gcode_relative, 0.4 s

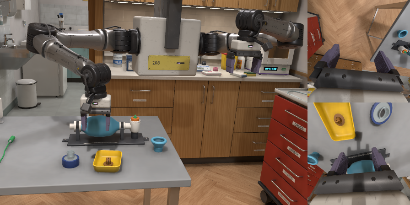R 487 -374 107, -1 0 -100, -17 -99 0, 65. L 478 155 301, 0 0 -100, 0 -100 0, 94. Base. Camera 1420 -442 474, -92 26 -29, 26 97 6

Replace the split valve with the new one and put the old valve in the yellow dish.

T1 G91 G1 X43.1 Y-64.0 Z-22.7 A-0.2 B-0.2 C1.1 S64.7
